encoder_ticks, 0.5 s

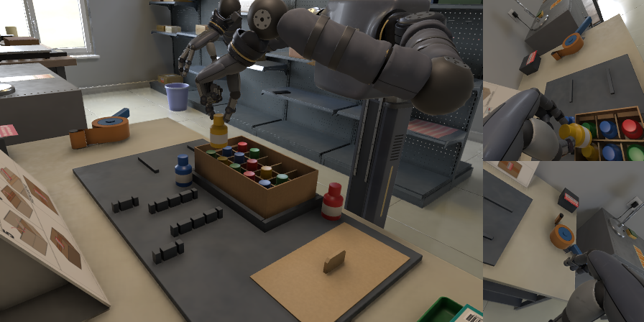R joints 56 58 -37 130 57 -98 53, 473 -246 191, 0 0 -100, 100 0 0, 96, tips 15 -12 123, 21 106 124, 4 106 125, -13 107 122, -28 104 102. L joints 73 50 -60 98 85 -71 -6, 574 187 177, 1 0 -100, -65 76 0, 9, tips 15 -30 124, 15 -62 125, 7 -44 65, -9 -40 57, -21 -40 52. Torso joints 631. Base. Camera 824 847 386, -38 -83 -41, -91 41 3
2680,2711,1621,3532,2701,931,2657,96,15,-12,123,21,106,124,4,106,125,-13,107,122,-28,104,102,2882,2615,1369,3162,3012,1236,1981,9,15,-30,124,15,-62,125,7,-44,65,-9,-40,57,-21,-40,52,631,0,0,2048

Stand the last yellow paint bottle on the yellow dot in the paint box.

2679,2710,1621,3530,2700,932,2655,96,15,-12,123,21,106,124,4,106,125,-13,107,122,-28,104,102,2797,2813,1423,3365,3097,1268,1957,0,16,-40,121,16,-53,122,7,-45,63,-10,-42,56,-21,-42,51,631,0,0,2048
